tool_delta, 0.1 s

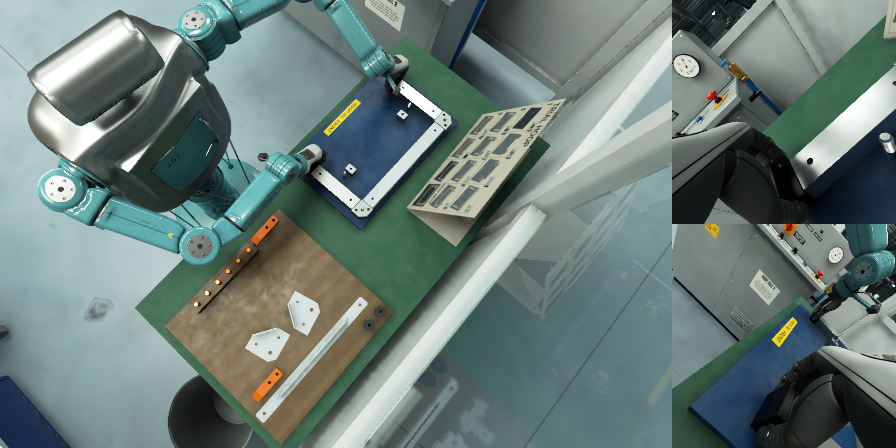R -73 1160 458, 3 100 -2, 67 -1 74, 40, tips 16 18 125, 22 73 125, 4 73 125. L 195 1161 754, 0 100 0, -66 0 -75, 40, tips 14 -19 124, 21 -74 126, 4 -74 125. Base. Camera 1201, 0 97 23, 100 0 0

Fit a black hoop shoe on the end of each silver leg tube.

R499499501500500500485t500515497i499491498m500495498 L501500500500500500485t502485497i500509498m500505499 B500500500
